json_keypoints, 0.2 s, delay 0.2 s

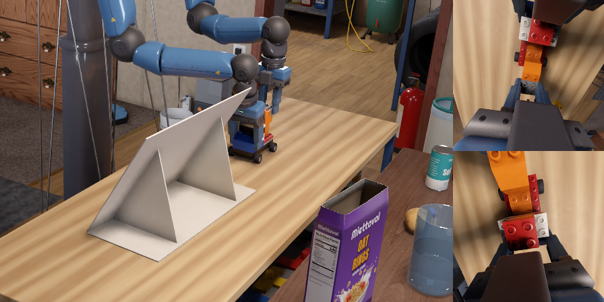R 473 -71 915, 0 22 -98, 100 1 0, 63. L 472 59 975, 0 0 -100, -100 0 0, 31. Base. Camera 1268 -1771 1687, -41 82 -39, 88 47 7
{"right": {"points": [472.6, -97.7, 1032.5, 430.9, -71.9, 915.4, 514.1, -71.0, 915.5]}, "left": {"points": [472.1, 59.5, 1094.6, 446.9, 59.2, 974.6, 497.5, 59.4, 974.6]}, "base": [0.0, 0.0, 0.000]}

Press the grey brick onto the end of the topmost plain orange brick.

{"right": {"points": [473.8, -96.8, 1031.1, 437.0, -70.3, 914.1, 510.3, -69.4, 914.2]}, "left": {"points": [472.2, 59.6, 1095.4, 439.5, 59.3, 975.3, 505.2, 59.5, 975.4]}, "base": [0.0, -0.1, 0.000]}
